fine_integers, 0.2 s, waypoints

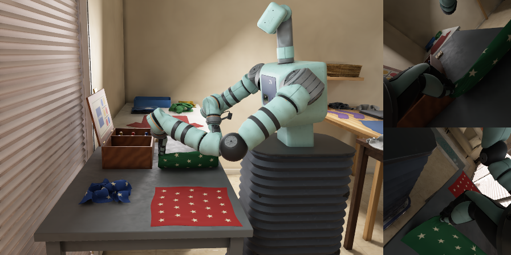R 314 15 87, 0 -16 -99, -1 99 -16, 0, tips 11 33 105, 17 40 105, 2 40 106. L 537 18 86, 1 -16 -99, -2 99 -16, 0, tips 11 -34 104, 19 -40 105, 3 -40 105. Base. Camera 512 1197 478, -7 -97 -24, -100 7 3
31440,1509,8692,-183,31304,-2460,0,1055,3305,10520,1669,4026,10480,150,4041,10645,53708,1829,8609,-247,31263,-2467,0,1132,-3393,10447,1881,-4041,10500,264,-4048,10462,0,0,0

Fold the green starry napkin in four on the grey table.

31308,1711,11159,-184,31371,-1343,0,1459,5580,9600,1631,2696,9876,373,3193,10166,53609,1961,11136,-229,31367,-1342,0,1502,-5390,9559,1585,-2764,9966,399,-3619,10201,0,-1,-1
